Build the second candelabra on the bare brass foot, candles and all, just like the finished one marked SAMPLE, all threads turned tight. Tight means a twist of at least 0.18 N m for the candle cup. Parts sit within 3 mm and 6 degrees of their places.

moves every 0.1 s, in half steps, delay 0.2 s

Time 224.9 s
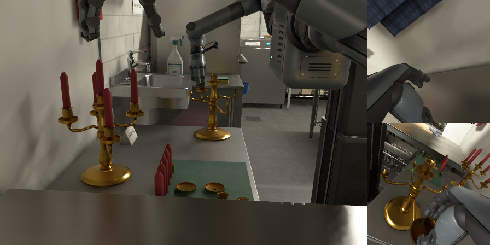C516 R521566624514599499499500400035t517521624i526572624m506572625r487540565e585477630 L478501390500600500585500552096t517513622i529394623m506393625r482393621e572502377

R500500500502400499500
R502500499502398499500
R502500499502398499500e465504496
R502502499502402499500
R500500500503410501500
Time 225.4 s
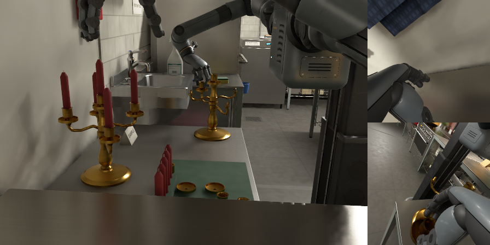C516 R521566624509599510575500434035t517521624i526572624m506572625r487540567e574481630 L478501390500600500585500552096t517513622i529394623m506393625r482393621e572502377

R502500499502426499500
R500500500502446499500
R500500500503472501500
R500500500501490502500
hold
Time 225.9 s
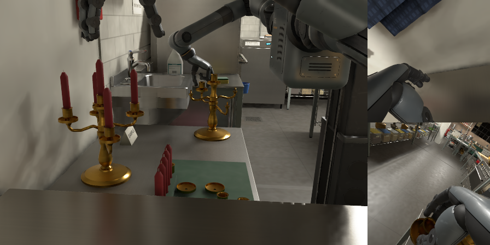C516 R521566625500599515600500496035t517521624i526572624m506572625r487540567e572481630 L478501390500600500585500552096t517513622i529394623m506393625r482393621e572502377

hold
R499500498t500503500i500498500m500497500
Rt500509500i499493500m500491500
Rt500512500i499489500m500488500
Rt500507500i499490500m500495500
R502500499t500498499i500495500m500500499
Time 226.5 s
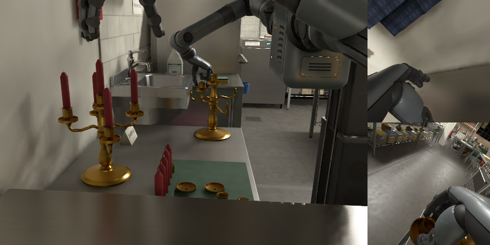C516 R521566624499599515600501498025t516525624i525568625m506567625r487540567e573481630 L478501390500600500585500552096t517513622i529394623m506393625r482393621e572502377

R502500499500504500500t501510497i500498498m500494497r500500499
R500502500500524500500t502519494i500495497m500490496r500500497
R497500499500548500500t502521495i500495498
R497500499500570500500t502519495r500500497
R498500501500586500500i499493498r500500497
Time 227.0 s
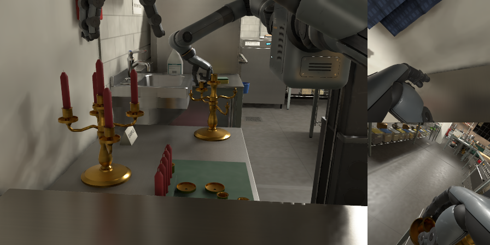C516 R521566624501599515599501485020t516527623i525564624m506564624r487540565e572481630 L478501390500600500585500552096t517513622i529394623m506393625r482393621e572502377

R498500501500594500500t502518495i499492498r500500497
R497500499500596500500t502520494i499491498m500490497r500500497
R498500501500598500500t502523493i499490497m500488496r500500497
R498500501501600502500t502524492
R498500501501600502500i499490497m500488495r500501498
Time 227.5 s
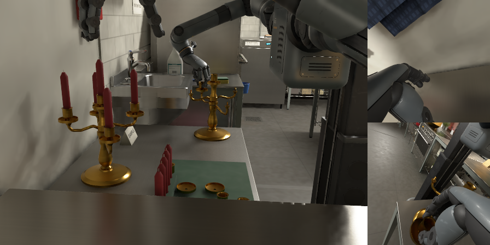C516 R520566624513599509555500416020t517528623i525564624m506564625r487540560e576480630 L478501390500600500585500552096t517513622i529394623m506393625r482393621e572502377

R500500500499600503500
R501500502498600501500
R501500502500598500500r500501499
R500500500500594500500e576478483
R500500500501588502500
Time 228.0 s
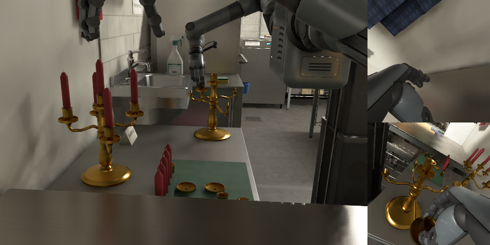C516 R520566624515599495465500406019t516528623i525564624m506564625r487541558e593474629 L478501390500600500585500552096t517513622i529394623m506393625r482393621e572502377

R500500500501576502500
R501500502500564500500
R498500501500560500500t507524492r500501499
R498500501501560502500
R499500503501554502500
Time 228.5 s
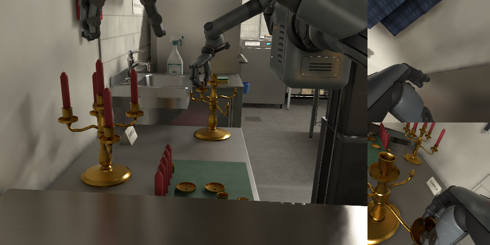C516 R520566624508599486411501454020t513528623i525563624m506565625r487542557e607469623 L478501390500600500585500552096t517513622i529394623m506393625r482393621e572502377

R498500505500546500500
R498500505500528500500
hold
hold
hold
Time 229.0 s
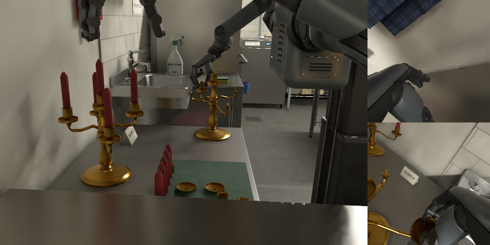C516 R520566624502599485401501489019t514528623i525562624m506565625r486543556e610463619 L478501389500600500585500552096t517513622i529394623m506393625r482393621e572502377

Rt506518495i499494498m500489496
Rt502506499i500498500m500496499
Rt500499500i500501500m500501500
Rt500499500i500501500
Rt500499500i500502500m500502500
Rt500499500i500502500m500503500
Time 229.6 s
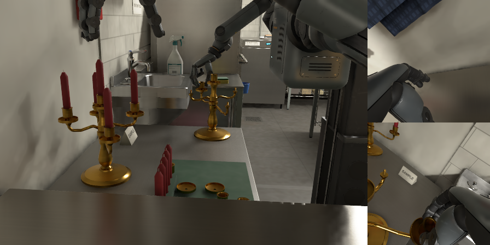C516 R520566624502599485400500490024t514525624i525564624m506566625r486543556e610463619 L478501390500600500585500552096t517513622i529394623m506393625r482393621e572502377

Rt501495500i501506500m500506500r500499502
Rt502493500i501508500m500507500r500498506
Rt502495500r500497506
Rt502499500m500502499r500498506
Rr500499505
R500500500r500500504
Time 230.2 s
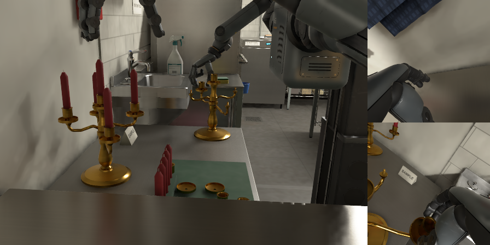C516 R520566624502599485400500490038t516519624i526573625m506574625r487540562e610463619 L478501390500600500585500552096t517513622i529394623m506393625r482393621e572502377

hold
hold
R500488500
R499474498
R496460491500490500500
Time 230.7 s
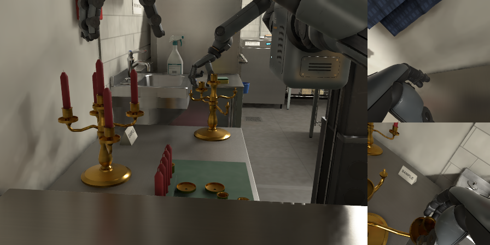C516 R520566624502599485400500490037t516520624i526573625m506574624r487540566e610463619 L478501390500600500585500552096t517513622i529394623m506393625r482393621e572502377

R488452479503478501500t500497500i500503500m500503500
R477460460503470501500t500491500i501509500m500508500
R466474441502466499500t500486500i501514500m500513500
R460484428502464499500t500488500i501512500m500511500
R459488420501462502500m500507500
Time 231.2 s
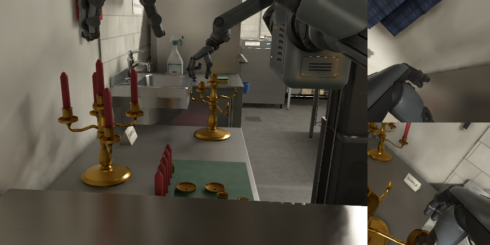C516 R517555618504599487404500473048t516514624i527579625m506580624r487540566e611463619 L478501390500600500585500552096t517513622i529394623m506393625r482393621e572502377

R460494413501462502500i500502500
R463498409501464502500
R464500408501464502500
R467502405501464502500
R470506401501462502500
